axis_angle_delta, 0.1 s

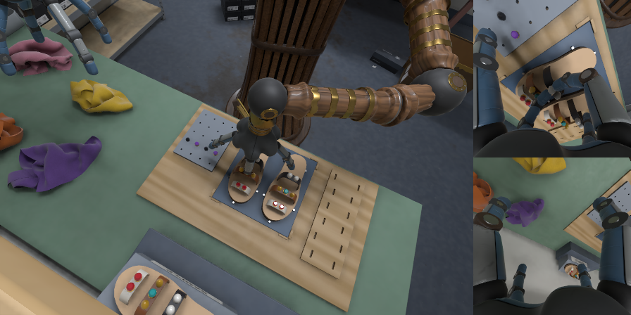R 555 -608 350, 28 1 -96, 47 87 14, 195, tips 0 -110 179, 109 0 179, 0 109 179, -109 0 179. L 636 -128 96, 0 0 -100, -99 13 0, 11, tips 0 15 163, 130 0 170, 0 -16 162, -129 0 170. Camera 945 -174 743, -42 0 -91, -13 99 6

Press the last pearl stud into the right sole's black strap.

right position: 0.0 0.0 0.0; thumb: 0.0 0.0 0.0; middle: 0.0 0.0 0.0
left position: 0.0 0.0 -0.4; rotation: -0.90 -0.43 0.07 0.1; gripper: 0.0; thumb: 0.0 -0.2 -0.1; index: 0.0 0.0 0.0; middle: 0.0 0.3 -0.2; ring: 0.0 0.0 0.0
